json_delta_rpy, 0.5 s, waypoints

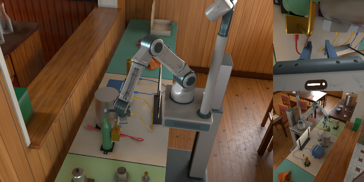R 406 257 965, 7 -47 -88, 24 -85 47, 36. Base. Camera 176 1399 2045, 11 -80 -60, -99 -15 3

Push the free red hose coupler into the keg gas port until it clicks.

{"arm": {"position": {"x": 99.8, "y": -47.0, "z": 12.4}, "rotation": {"roll": 11.9, "pitch": 1.0, "yaw": 4.1}}, "base": {"forward": -0.1, "left": 0.0, "turn_left": 0.0}}
